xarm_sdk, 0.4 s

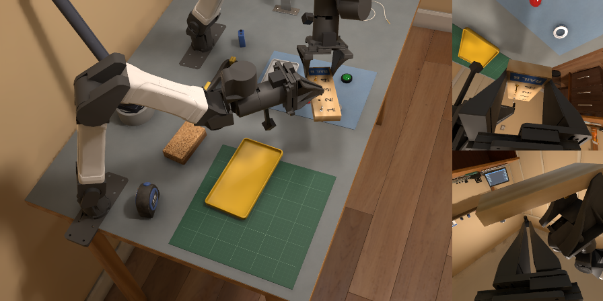R 498 66 179, 73 69 -3, -69 73 4, 7. L 469 159 138, 11 -49 -87, 89 44 -14, 59. Camera 755 -713 1071, -34 50 -80, 90 41 -13
right.set_servo_cartesian([497.8, 66.0, 178.7, 127.3, 87.3, 170.8])
right.set_gripper_position(74)
left.set_servo_cartesian([468.6, 158.9, 137.9, -171.1, 28.8, 120.8])
left.set_gripper_position(674)

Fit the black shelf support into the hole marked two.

right.set_servo_cartesian([493.8, 66.2, 162.0, 155.0, 87.5, 198.7])
right.set_gripper_position(19)
left.set_servo_cartesian([469.2, 158.9, 137.8, -171.2, 28.8, 120.9])
left.set_gripper_position(561)
